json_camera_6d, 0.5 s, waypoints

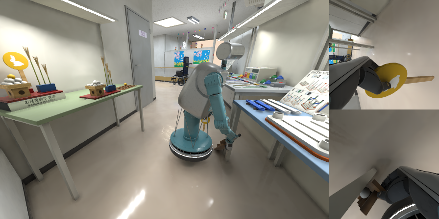R 629 359 1212, 14 14 98, 1 99 -14, 7, tips 15 37 124, 20 60 124, 5 60 125. L 569 130 1662, -48 75 46, -58 13 -81, 3, tips 14 -37 124, 19 -55 125, 3 -55 126. Base. Camera 1036, -1 -93 -37
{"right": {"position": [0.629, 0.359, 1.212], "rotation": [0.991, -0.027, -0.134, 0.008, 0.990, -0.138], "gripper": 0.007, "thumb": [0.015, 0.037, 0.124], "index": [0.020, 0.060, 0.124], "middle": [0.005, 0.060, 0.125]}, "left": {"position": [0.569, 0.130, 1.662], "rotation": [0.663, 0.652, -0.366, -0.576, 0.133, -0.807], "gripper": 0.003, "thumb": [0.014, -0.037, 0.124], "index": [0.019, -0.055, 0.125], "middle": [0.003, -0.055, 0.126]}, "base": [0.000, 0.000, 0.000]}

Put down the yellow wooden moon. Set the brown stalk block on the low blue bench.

{"right": {"position": [0.629, 0.358, 1.212], "rotation": [0.990, -0.021, -0.141, 0.002, 0.992, -0.130], "gripper": 0.000, "thumb": [0.017, 0.066, 0.110], "index": [0.020, 0.045, 0.118], "middle": [0.005, 0.046, 0.118]}, "left": {"position": [0.549, 0.136, 1.696], "rotation": [0.625, 0.685, -0.375, -0.686, 0.252, -0.683], "gripper": 0.000, "thumb": [0.017, -0.060, 0.114], "index": [0.020, -0.040, 0.119], "middle": [0.004, -0.048, 0.123]}, "base": [0.000, 0.000, 0.000]}
